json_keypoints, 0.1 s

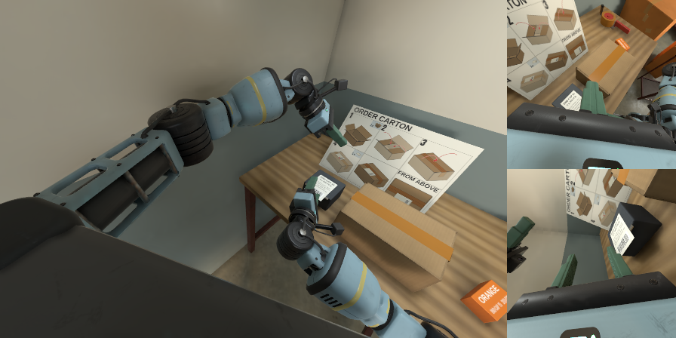R 531 -39 164, 98 -17 -12, -17 -33 -93, 56. L 612 -78 300, 0 -76 -65, -100 0 0, 0. Base. Camera 112 26 611, 68 23 -69, 32 -95 0
{"right": {"points": [413.6, -18.9, 178.3, 537.5, -26.2, 199.4, 524.5, -51.7, 128.6]}, "left": {"points": [611.3, 13.4, 377.8, 601.7, -78.0, 299.9, 621.7, -77.9, 299.9]}, "base": [0.0, 0.0, 0.000]}

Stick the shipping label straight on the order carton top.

{"right": {"points": [416.9, 0.6, 170.0, 539.5, -23.8, 184.9, 521.4, -39.7, 112.5]}, "left": {"points": [611.4, 13.4, 377.6, 601.7, -78.0, 299.8, 621.8, -77.9, 299.8]}}
